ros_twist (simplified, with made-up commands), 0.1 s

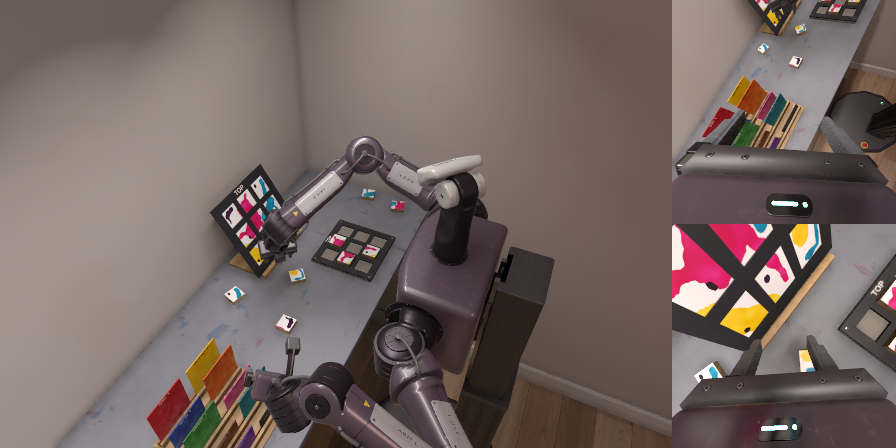R 587 -91 83, 30 -33 -90, -74 -67 0, 64. L 284 352 286, 49 -47 -73, -86 -40 -32, 110. Base. Camera -65 734 1180, 34 -65 -68, -89 -45 -3

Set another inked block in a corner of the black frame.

right_twist: {linear: {x: 0.126, y: 0.234, z: -0.008}, angular: {x: -0.01, y: -0.01, z: 0.88}}
right_gripper: {position: 0.064}
left_twist: {linear: {x: 0.000, y: 0.000, z: 0.000}, angular: {x: 0.00, y: 0.00, z: 0.00}}
left_gripper: {position: 0.110}
cmd_vel: {linear: {x: 0.000, y: 0.000}, angular: {z: 0.00}}
